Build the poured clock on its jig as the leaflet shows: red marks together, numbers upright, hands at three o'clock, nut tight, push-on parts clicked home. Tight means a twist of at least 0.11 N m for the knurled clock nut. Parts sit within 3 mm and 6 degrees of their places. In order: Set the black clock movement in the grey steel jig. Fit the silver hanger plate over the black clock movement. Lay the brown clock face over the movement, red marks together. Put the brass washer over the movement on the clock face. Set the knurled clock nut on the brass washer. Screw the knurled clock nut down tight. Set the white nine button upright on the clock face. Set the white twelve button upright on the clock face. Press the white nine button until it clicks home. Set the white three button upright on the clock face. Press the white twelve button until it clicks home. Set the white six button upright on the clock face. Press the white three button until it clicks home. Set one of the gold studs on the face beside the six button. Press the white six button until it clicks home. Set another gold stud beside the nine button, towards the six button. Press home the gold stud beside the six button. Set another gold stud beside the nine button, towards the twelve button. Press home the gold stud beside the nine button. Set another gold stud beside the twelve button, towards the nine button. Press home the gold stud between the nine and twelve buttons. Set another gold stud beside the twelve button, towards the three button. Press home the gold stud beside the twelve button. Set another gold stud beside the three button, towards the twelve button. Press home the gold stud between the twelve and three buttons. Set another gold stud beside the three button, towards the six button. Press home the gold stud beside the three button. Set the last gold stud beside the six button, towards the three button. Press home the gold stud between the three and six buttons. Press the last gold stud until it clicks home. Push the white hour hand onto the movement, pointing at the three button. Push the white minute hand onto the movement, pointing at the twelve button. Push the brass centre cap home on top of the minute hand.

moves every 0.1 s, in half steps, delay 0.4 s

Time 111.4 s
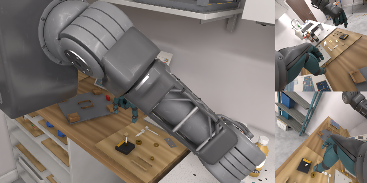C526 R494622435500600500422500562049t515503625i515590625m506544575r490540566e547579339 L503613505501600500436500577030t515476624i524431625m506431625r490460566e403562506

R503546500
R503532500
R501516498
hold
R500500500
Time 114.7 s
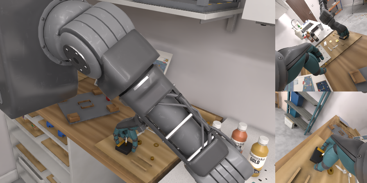C526 R495651430500600500417500556040t515508625i515582625m506544575r490540566e541585335 L502613505501600500436500577030t515476624i524431625m506431625r490460566e403562506

Rt500506500i500494500m500500499r500500499
Rt501514499i501488499m500500497r500500497
Rt501519498i501483497
Rt501517498i502484497m500500497r500500497
Rt501519497i502481496m500500497r500500497
R500498500i502482497m500500497
R500488500m500500497r500500497
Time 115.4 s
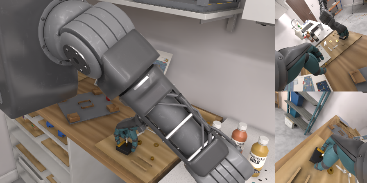C526 R495651430500600500417500556035t515511625i515578626m506544574r490540565e541585335 L502613505501600500436500577030t515476624i524431625m506431625r490460566e403562506

R500474500m500500497r500501497
R500456500
R502442501m500500497r500501497
R509428512
R520422523m501500497r500501498
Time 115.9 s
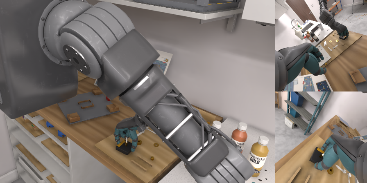C526 R495651430500600500417500556034t515512624i515577625m506544569r490540560e541584335 L502613505501600500436500577030t515476624i524431625m506431625r490460566e403562506

R531436536
R537458540
R534478538m500501499r500501500
R527490530
R514498518
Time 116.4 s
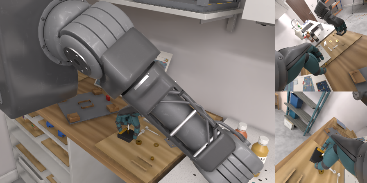C526 R497635432500600500417500556034t515512624i515577625m506544565r490542556e545580336 L502613505501600500436500577030t515476624i524431625m506431625r490460566e403562506

R505500506
hold
hold
B500501503
B500502511
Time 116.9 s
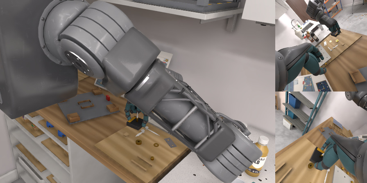C526 R504629440500600500417500556034t515512624i515577625m507545563r490543556e547579343 L502613505501600500436500577030t515476624i524431625m506431625r490460566e403562506

B500504524
B500507537
B500510550
B501512560
B502513568
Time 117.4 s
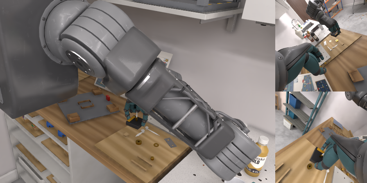C526 R503629442500600500416500554034t515512624i515577625m507545563r490543556e547579344 L500613506501600500434500575030t515476624i524431625m506431625r490460566e401562506

B502514574
B502515579
B504516582
B505516582
B506515579
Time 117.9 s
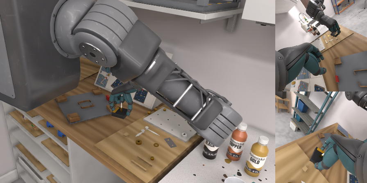C526 R486629459500600500407500536034t515512624i515577625m507545563r490543556e548579369 L470613522501600500421500561030t515476624i524431625m506431625r490460566e376562502

B506513574
B506512567
B506510559
B505508549
B504506537
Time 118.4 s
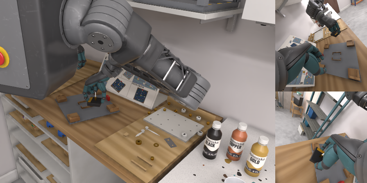C526 R456630478500600499400500508034t515512624i515577625m507545563r490543556e542579410 L423613534500600500407500536030t515476624i524431625m506431625r490460566e339562488

B502503524
B501501511
hold
hold
Rt499518498
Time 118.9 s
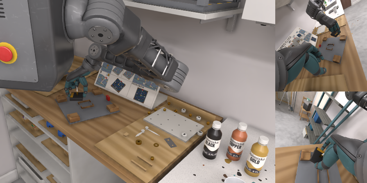C526 R436630487500600499400500490034t515512624i515577625m507545563r490543556e532579438 L394613536500600500402500518030t515476624i524431625m506431625r490460566e317562474

hold
hold
R502500507500496500500 L504496495500492500500
R505500516500492500500t502519498 L507494490500484500500
R508500529500486500500 L508496486500478500500
